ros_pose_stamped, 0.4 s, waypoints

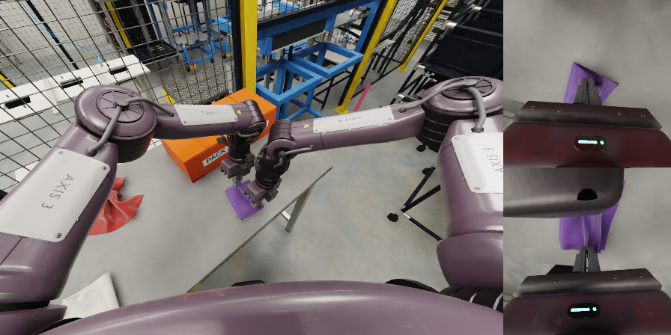R 414 -52 41, -9 22 -97, 57 -79 -23, 3. L 499 9 41, -20 13 -97, 56 -80 -22, 3. Base. Head -6 53. Camera 131 -9 621, 60 -6 -80, -10 -100 0
right_pose: {position: {x: 0.4139, y: -0.0523, z: 0.0405}, orientation: {x: -0.946, y: -0.303, z: 0.008, w: 0.118}}
right_gripper: {position: 0.0035}
left_pose: {position: {x: 0.4988, y: 0.0094, z: 0.0415}, orientation: {x: -0.944, y: -0.306, z: 0.076, w: 0.093}}
left_gripper: {position: 0.0027}
base: {forward: 0.0000, left: 0.0000, turn_left: 0.000}
head: {pan: -0.099, tilt: 0.919}

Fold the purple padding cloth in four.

right_pose: {position: {x: 0.4161, y: -0.0582, z: 0.0355}, orientation: {x: -0.946, y: -0.302, z: 0.009, w: 0.117}}
right_gripper: {position: 0.0000}
left_pose: {position: {x: 0.5055, y: 0.0013, z: 0.0358}, orientation: {x: -0.945, y: -0.306, z: 0.072, w: 0.093}}
left_gripper: {position: 0.0000}
base: {forward: 0.0000, left: -0.0001, turn_left: 0.000}
